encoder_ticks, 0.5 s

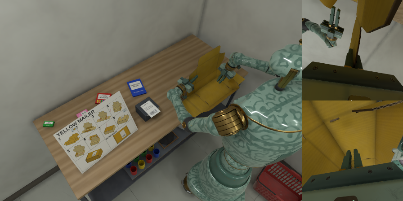R joints 48 39 -55 96 95 -94 -26, 476 -168 886, 6 32 -95, -99 -13 -10, 9. L joints 33 6 -21 55 143 -77 -78, 543 4 951, 23 -96 18, 97 21 -11, 2. Torso joints 375. Base. Camera -220 761 2057, 52 -28 -80, -46 -89 1
2594,2492,1428,3143,3128,973,1749,9,2423,2113,1810,2676,3669,1168,1163,2,375,0,0,2048

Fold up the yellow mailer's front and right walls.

2402,2603,1677,2976,3250,1312,1289,0,2424,2111,1810,2668,3671,1165,1162,0,375,0,0,2048
